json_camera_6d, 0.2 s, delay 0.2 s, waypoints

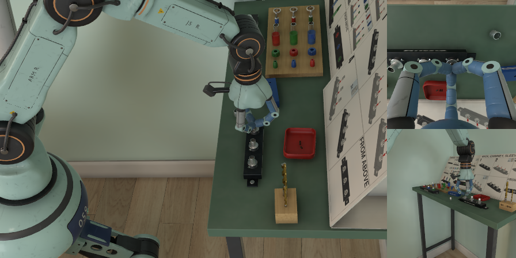R 141 -8 1292, 16 70 70, 59 -64 50, 1, tips 0 -7 132, 8 5 133, -8 4 133. Camera 958, -15 -70 -70
{"arm": {"position": [0.141, -0.008, 1.292], "rotation": [-0.791, -0.332, 0.513, 0.590, -0.636, 0.498], "gripper": 0.001, "thumb": [0.000, -0.007, 0.132], "index": [0.008, 0.005, 0.133], "middle": [-0.008, 0.004, 0.133]}}

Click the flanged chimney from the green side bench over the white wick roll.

{"arm": {"position": [0.142, -0.006, 1.294], "rotation": [-0.800, -0.329, 0.503, 0.580, -0.639, 0.505], "gripper": 0.002, "thumb": [0.000, 0.007, 0.121], "index": [-0.011, -0.006, 0.114], "middle": [0.012, -0.005, 0.114]}}
